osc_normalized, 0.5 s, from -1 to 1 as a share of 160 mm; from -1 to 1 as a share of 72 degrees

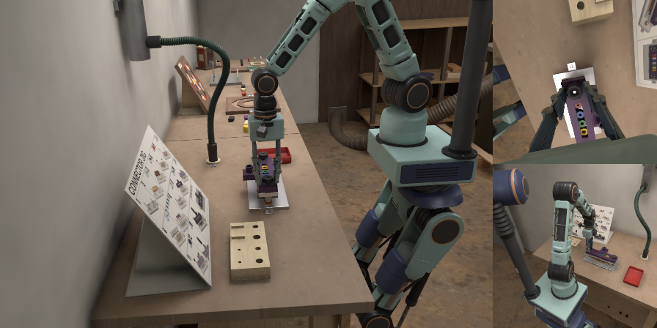R 445 68 961, 0 0 -100, 100 7 0, 40. Base. Camera 515 1208 1503, -1 -92 -40, -100 3 -5

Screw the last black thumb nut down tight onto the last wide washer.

[-0.004, -0.003, 0.002, -0.001, 0.000, 0.153, 0.69, 0.000, 0.000, 0.000]
